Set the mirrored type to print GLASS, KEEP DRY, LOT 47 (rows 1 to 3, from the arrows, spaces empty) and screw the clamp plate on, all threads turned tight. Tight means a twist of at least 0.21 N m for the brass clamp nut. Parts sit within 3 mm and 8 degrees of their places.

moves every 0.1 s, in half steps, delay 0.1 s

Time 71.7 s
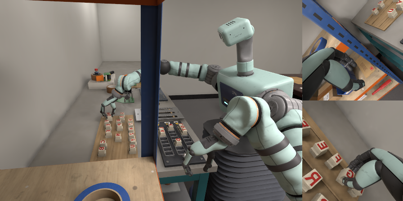C522 R445607457500600501405500470017t512524604i518552605m503554604e522550514 L536589342500600500599500516034t513484604i518437606m504437605e605594316

R542452489500502500500t502518494i499487495m500494498
R583468476500506500500t502516495i500489496m500495499
R608480469498506500500t502512497i500491497m500497499
R616490467498506498500t502509498i500492498
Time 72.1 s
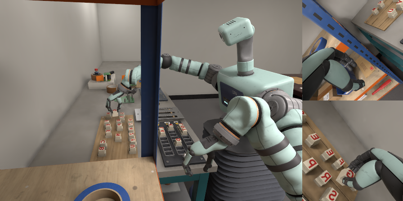C522 R457598454499600501404499472017t512523604i518552605m503554605e524541518 L536589342500600500599500516034t513484604i518437606m504437605e605595316

R619494466500508498500t501507498i499494498m501498499e511464505
R619496464500508498500t501506499i499495499e508464492
R619498464500506498500t500505499i500496499m500499500e506466485
R621498464500506498500
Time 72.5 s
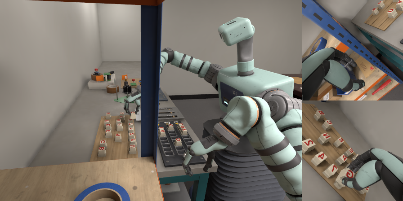C522 R482598446499600500403499478018t513522604i517553605m504554605e527533521 L536589342500600500599500516034t513484604i518437606m504437605e605595316

R621500464500508498500
R617502465500508498500
R601510470500506498500t501504499i500497499
R579516477500504498500
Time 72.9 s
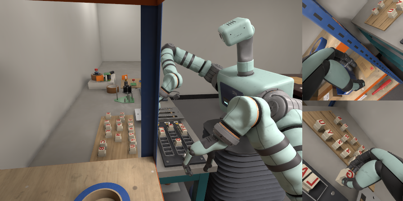C522 R507598438499600500401499483019t512522604i518553606m503554605e528526513 L536589342500600500599500516034t513484604i518437606m504437605e605594316

R546512488m500499499
Rt501506499i499496499
R503498503t501508498i499495498
Rt501511497i499493498m500498499
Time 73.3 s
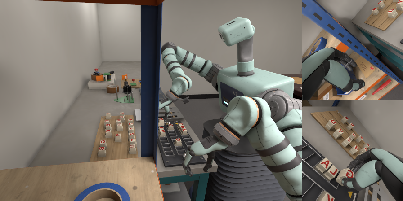C522 R515601436500600501401500484019t513522604i518553605m503554605e527524506 L536589342500600500599500516034t513484604i518437606m504437605e605594316

R502498502t501512497i500492498m500497499
R500512502500504500500t501513496i500491497m500496499
R500526502498506500500i500490497
R500530502498504500500t501512497i499491497
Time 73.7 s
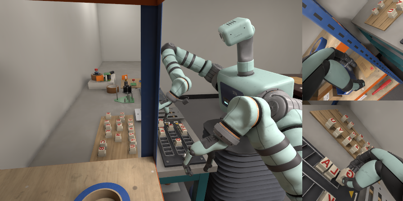C522 R515603436500600501401500486017t513523604i518553605m503554605e527525506 L536589342500600500599500516034t513484604i518437606m504437605e605595316

R502524502t501511497m501497499
R502518502
R502516502t501510498i500493498
R502508502t501509498m500498499
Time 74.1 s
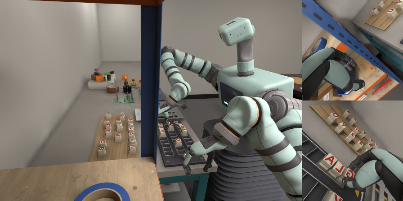C522 R514609436501600500401501487017t513523604i517553605m504554605e525529504 L536589342500600500599500516034t513484604i518437606m504437605e605594316

hold
Rt501509498i500494498
Rt501508498
Rt500507499i500495499m500499500
R502500502t500503500i500498500
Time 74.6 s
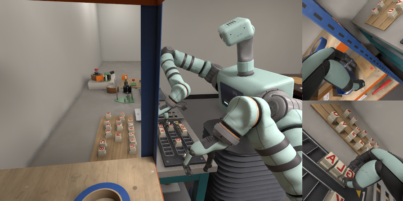C522 R514610436501600500401501487018t513523604i518553605m504554605e525530504 L536589342500600500599500516034t513484604i518437606m504437605e605594316

Rt500499500i500501500m500501500
Rm500501500
R502494500t500498500i500502500m500502500
R502486500t500498500i500503500m500503500
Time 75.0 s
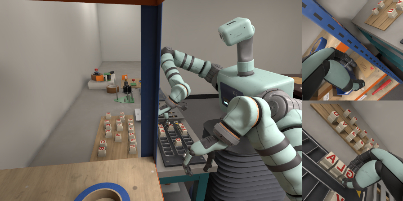C522 R514610436501600500401501487021t513521604i518554606m504555605e525530504 L536589342500600500599500516034t513484604i518437606m504437605e605595316

R502480502t500495500i500506500m500505500
R503468503t500495500i500508500m500506500
R497460505
R461468528500502500500t500498500m500503500
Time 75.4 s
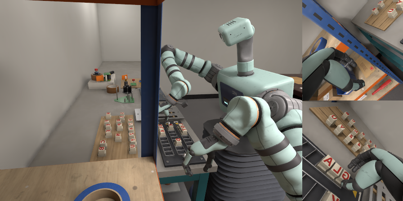C522 R514605436501600500401501487031t512517604i518560606m504560605e526527505 L536589342500600500599500516034t513484604i518437606m504437605e605595316

R422482556
R400492571500504500500
R395496572
R398496571502504502500
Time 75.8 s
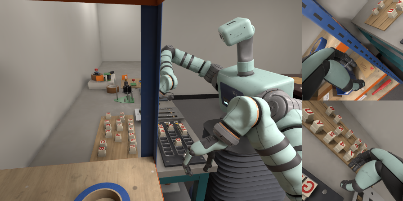C522 R497602448501600500401501489034t512516604i518563606m504562605e528529518 L536589342500600500599500516034t513484604i518437606m504437605e605595316

R400496569
R400498569500502502500e507520532
R400502569500504502500
R412510562
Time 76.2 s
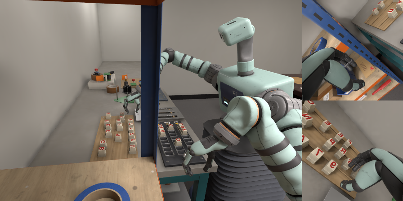C522 R474602463501600500400501491034t512516604i518563606m504563605e530534528 L536588342500600500599500516034t513484604i518437606m504437605e605595316

R429520549500502502500
R458514529
R488504509
hold
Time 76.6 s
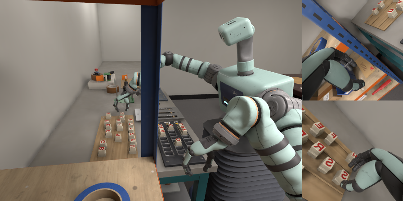C522 R461605472500600500400500493034t512516604i518563606m504563605e529539530 L536589342500600500599500516034t513484604i518437606m504437605e605595316

hold
hold
hold
hold
R502498498
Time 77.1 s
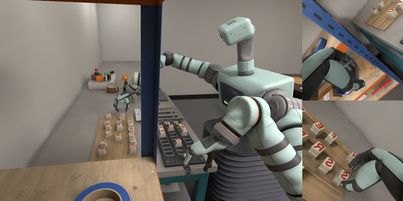C522 R461605471500600500400500493034t512516604i518563606m504563605e529539530 L536589342500600500599500516034t513484604i518437606m504437605e605595316

hold
hold
hold
R500512502500496500500t500506500i499494500m500495500
R500526502500494500500
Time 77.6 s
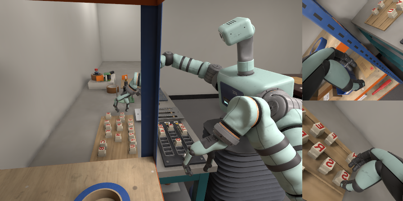C522 R461605471500600500400500493034t512516604i518563606m504563605e529539530 L536589342500600500599500516034t513484604i518437606m504437605e605595316

R502524502500494500500i500494500m500495500
R502514500t500505500i500495500m500495500
R502506500t501504499i500496499m500499500
R502498502t502516495i499488496m500495498
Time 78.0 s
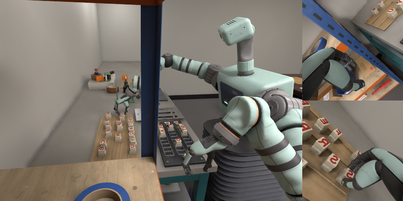C522 R461610471500600500401500489022t512522604i518556606m504557605e528542530 L536589342500600500599500516034t513484604i518437606m504437605e605595316

R502482502t500503499i500496499m500499499
R502466502t501513496i500490497m500495498
R504452501t502523492i500483494m500492498
R510446494t503528488i499480492m500491497
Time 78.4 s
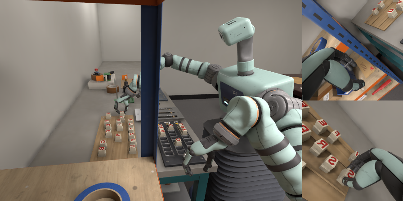C522 R460608471500600500401500489018t513524604i518554605m504555604e529541530 L536589342500600500599500516034t513484604i518437606m504437605e605595316

R539454466t503527489i499481493
R570468436t503523491i499484494e498468475
R589482418500498500500t503520493i499485495m500493498e492468461
R594490411t502516495i498488496m500495498
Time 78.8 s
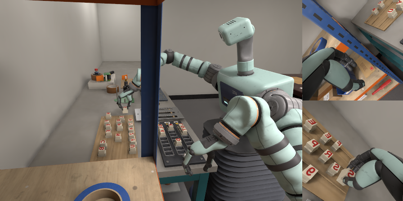C522 R468599464500600500401500489016t512525604i519553605m503555605e530534529 L536589342500600500599500516034t513484604i518437606m504437605e605595316

R597496409500498498500t502512497i499491497m500496499
R597498409500496498500t501508498i500493498m501497499
R599498410t501506499i500495499m501498500
R599496410500498500500t501504499i500496499m500499500
